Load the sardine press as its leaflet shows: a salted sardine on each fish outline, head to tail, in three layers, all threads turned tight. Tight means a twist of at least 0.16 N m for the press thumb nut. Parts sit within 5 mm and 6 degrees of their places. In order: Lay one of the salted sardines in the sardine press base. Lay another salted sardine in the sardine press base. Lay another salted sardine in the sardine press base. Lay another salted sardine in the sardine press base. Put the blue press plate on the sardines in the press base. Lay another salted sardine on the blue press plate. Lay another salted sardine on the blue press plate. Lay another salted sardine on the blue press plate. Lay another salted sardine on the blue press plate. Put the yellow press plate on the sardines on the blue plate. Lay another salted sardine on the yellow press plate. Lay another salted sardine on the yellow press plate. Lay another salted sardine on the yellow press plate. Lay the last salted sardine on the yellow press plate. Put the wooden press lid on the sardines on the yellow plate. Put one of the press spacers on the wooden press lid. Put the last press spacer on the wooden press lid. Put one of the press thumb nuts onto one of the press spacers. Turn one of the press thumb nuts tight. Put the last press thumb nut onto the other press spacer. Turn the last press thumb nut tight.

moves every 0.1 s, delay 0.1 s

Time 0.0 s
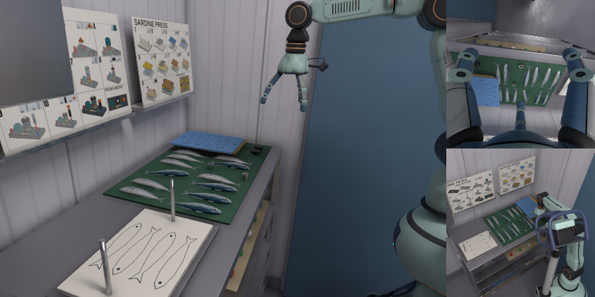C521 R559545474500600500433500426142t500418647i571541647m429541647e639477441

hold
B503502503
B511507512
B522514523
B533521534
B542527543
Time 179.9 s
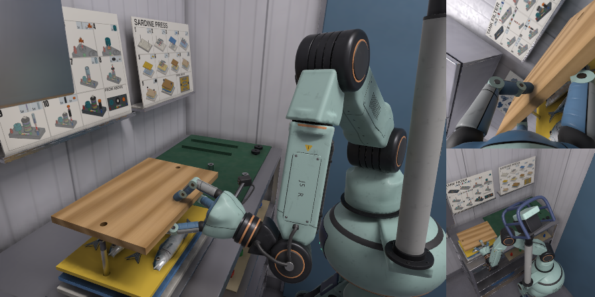C521 R481570371412469536472595512111t500516625i572547645m427549644e552508378

hold
hold
R499500501500499501500
R498501502500498501500
R498501502499497501500
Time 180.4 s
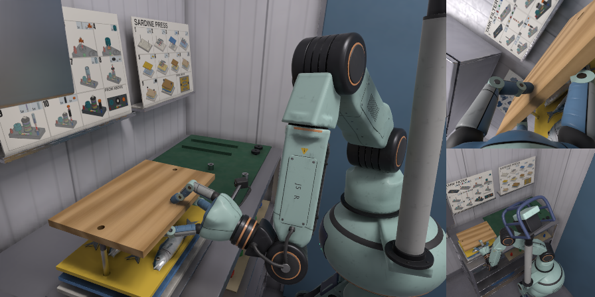C521 R480571372411470535472595511111t500516625i572547645m427549644e551509378

R499501502
R500503501500499501500
R500505501
R500506500
R500506500
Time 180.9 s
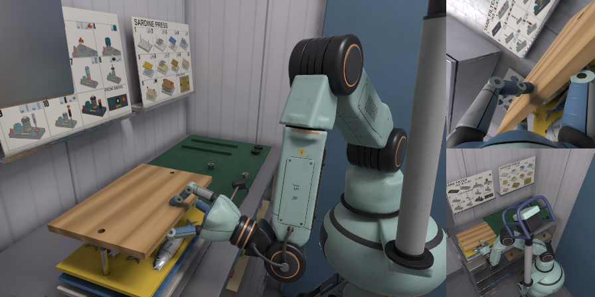C521 R480574372410470533472596509111t500516625i572547645m427549644e550510378

R500509500
R500511500
R500513500
R500513500
R500508501
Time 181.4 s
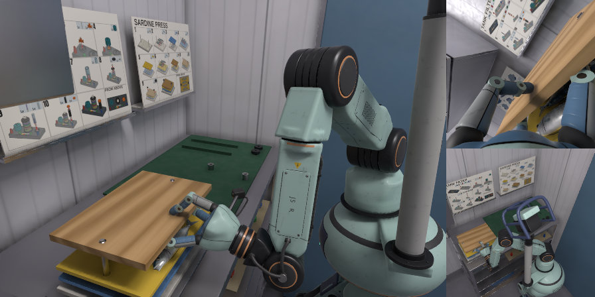C521 R480579372410470533472595509111t500516625i572547645m427549644e548515376

hold
R500499500
hold
R500499500500500501500
R499502501499500498500
R499505501498500496500
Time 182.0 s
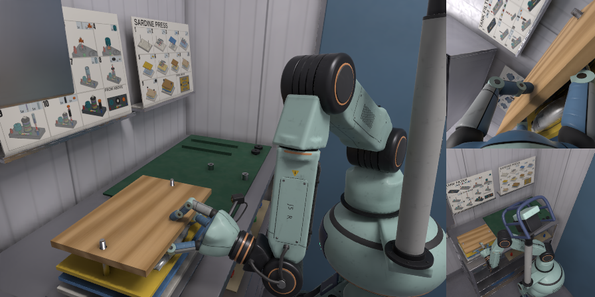C521 R480582372410471533472596509111t500516625i572547645m427549644e547517375

R499504501498500495500
R499501501498500495500
R499500500499500497500
hold
R500499500
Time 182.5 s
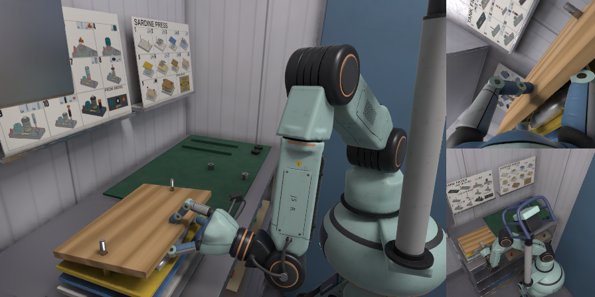C521 R479584373408480534481598505111t500516625i572547645m427549644e548514376

hold
hold
hold
hold
Rt500494506
Rt500485511
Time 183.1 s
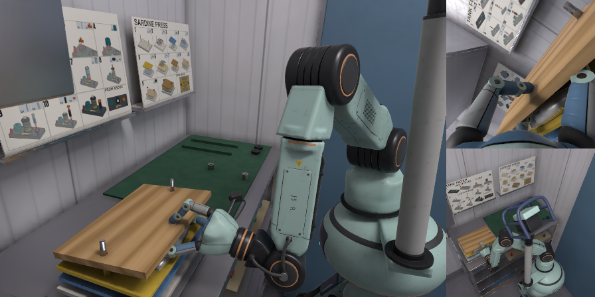C521 R479584373408481534481598505111t500516625i572547645m427549644e549513376

Rt500489505
Rt500488506
Rt500487505
Rt500485506
Rt500486505
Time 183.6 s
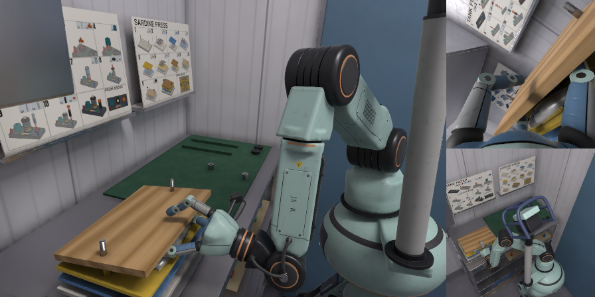C521 R479585373408480534481598505101t500496637i572545645m428547645e548514376

Rt500485504
Rt500485503
hold
hold
hold
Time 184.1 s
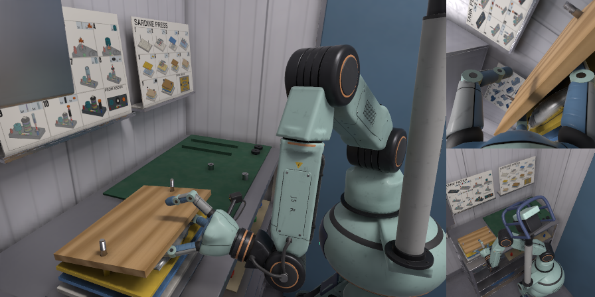C521 R479584373408480534481598505115t500476642i572545645m428547645e548514376

hold
hold
R507500498499499496500
R513502496498498491500
R516502495497498488500
R514501495496499487500t500486500
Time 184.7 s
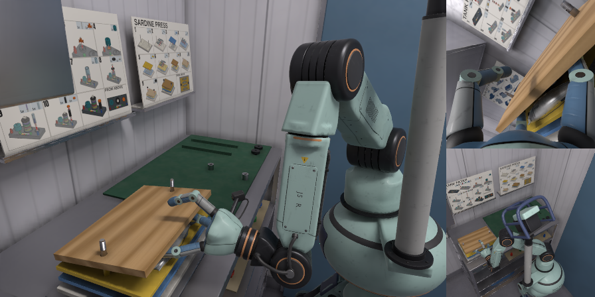C521 R481585372406487532487599504112t500475642i572542647m428543646e551510376

R512501496496500487500
R510501497496500489500t500486500
R506503498497500491500
R503506499497501491500i500499500
R501507499497500493500
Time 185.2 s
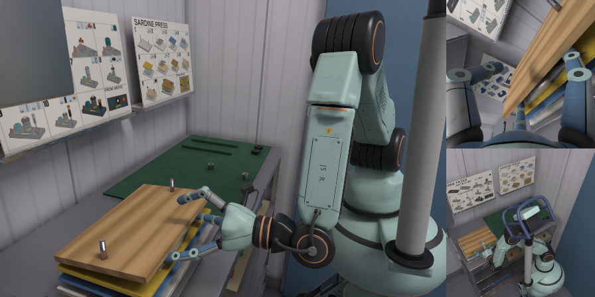C521 R487587370406509532508600497119t500459642i571538648m429542647e559500380

R501506499498500495500
R506504498499500497500
R512501496
R516499495t500501500
R516497494t500499500
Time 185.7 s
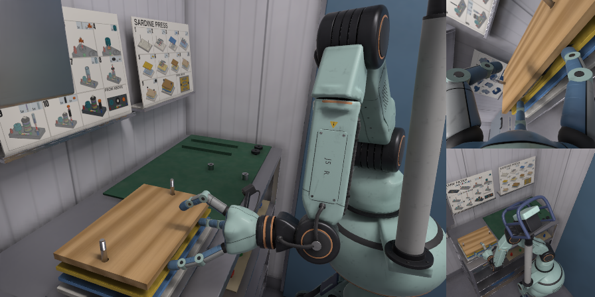C521 R490590369407517532516599494120t500458642i571538647m429540647e561498380

R511498496t500495502
Rt500493503
Rt500493503
Rt500495502
Rt500497501
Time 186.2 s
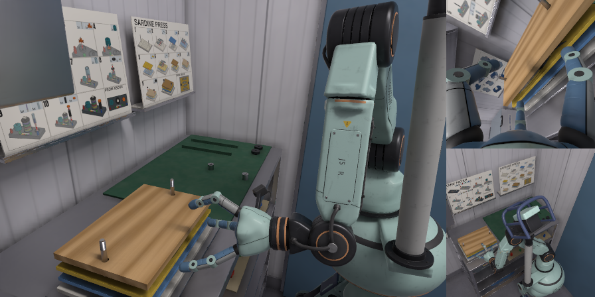C521 R495589367407517532516598494123t500453644i571538647m429540647e564497379

hold
R504494498t500498501i490497499m510495499
R510483496t500498501
R512481501493504500500t500498501i491498499m509496499
R509489514481513500500t500498500i491496499m509495499
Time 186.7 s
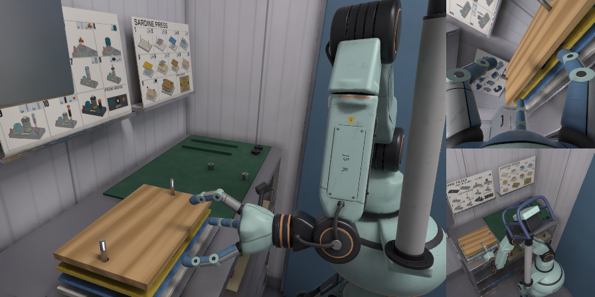C521 R497586366407517532516598494115t500448646i563535648m437536647e566495380

R506498525472521501500t500498500i490495500m510494500
R505503530469525502500t500489500i490494500m510494500
R505505534469528502500t500488500i490494500m511494500
R506506539471530502500i490494500m511494500
R507507543473531502500i490494500m511494500
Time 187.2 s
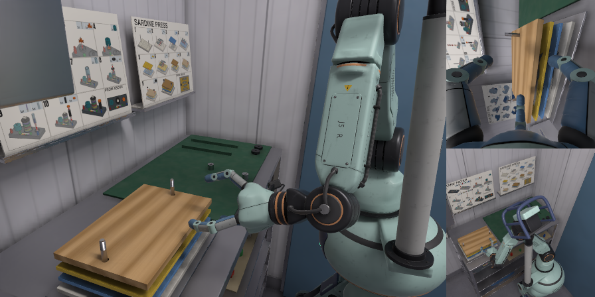C521 R501585380422536552502583445102t500438647i550529647m450528647e570488389

R507508546475532502500i490494500m511494500
R508508550477532500500i490494500m510494500
R509508553477531499500i489494500m510494500
R511507554478528498500i489494500m510494500
R513506555478526498500t500511500i497498499m503498499
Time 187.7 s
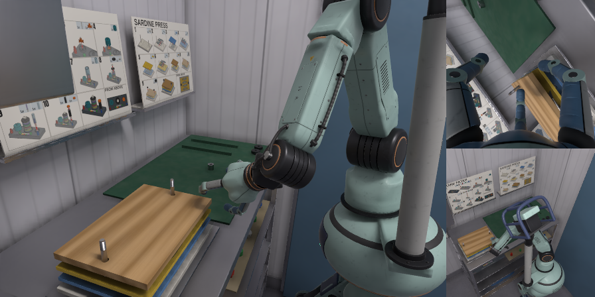C521 R506590407457563565459550424081t500434647i535520647m466520647e570482406

R514506556477526499500t500521499i489494496m511494496
R515506555477525499500t500516500i496498500m503498500
R515506553478526501500t500513500m502499501
R515507551480528502500t500512500
R515507550481530503500t500512500
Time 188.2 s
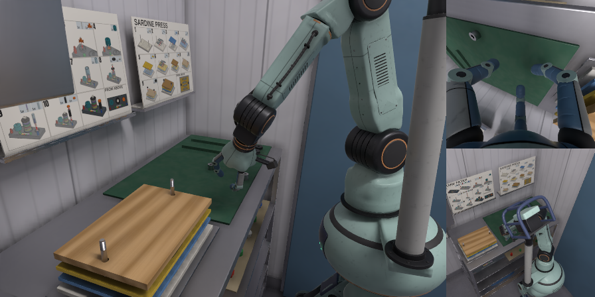C521 R514594436486588545425520438055t500453646i526515646m474515646e580475426

R515508549483531504500t500512500
R516509548484532504500t500504499i494497498m506497498
R516509548485533503500t500511497i483490493m517490493
R516509547487532503500t500502499i498499499m502499499
R514509543489529502500t500509498i493496497m507496497
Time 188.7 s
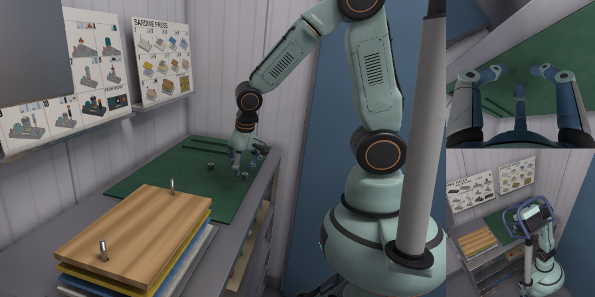C521 R523599463499599517401501489038t500467645i520512645m479512645e582475435

R512508537491523502500t500499502i511506504m490506504
R511508529492517501500
R507506519495511500500
R503502507i504502501
R501500501
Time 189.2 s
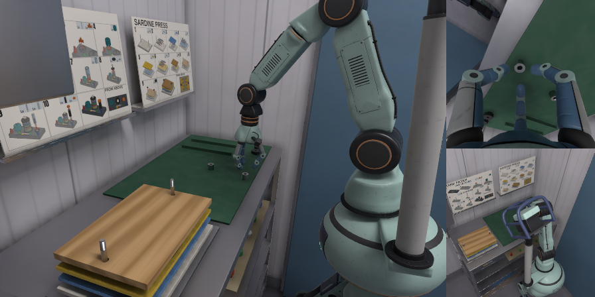C521 R529604480500600500404500528042t500470646i525514647m475514646e578478445

hold
R500500500500500500500
hold
hold
R500511499
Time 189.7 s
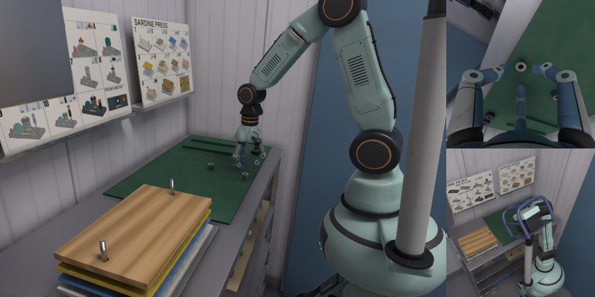C521 R529604480500600500404500528044t500470647i526515647m474515647e578478445

R500521499
R499522500
R500518500
R500513499
R500509499
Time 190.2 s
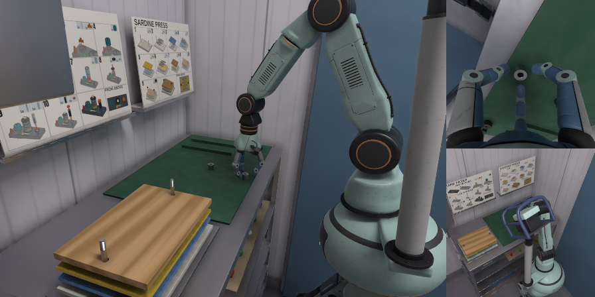C521 R529612480500600500404500528044t500470647i526515647m474515647e573481448

R500504500
hold
hold
Rt500505500i495497500m504498500
hold
Rt500505500m504497500
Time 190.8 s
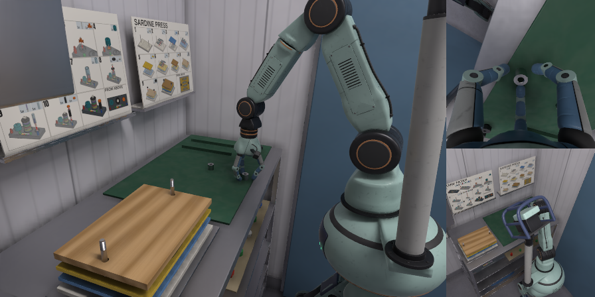C521 R529615480500600500404500528043t500471647i526515647m475515647e571482449

Rt500505500i495497500m504497500
Rt500505500i495497500m504497500
Rt500505500i495497500m504498500
Rt500505500i495497500m505498500
Rt500505500i495497500m505498500
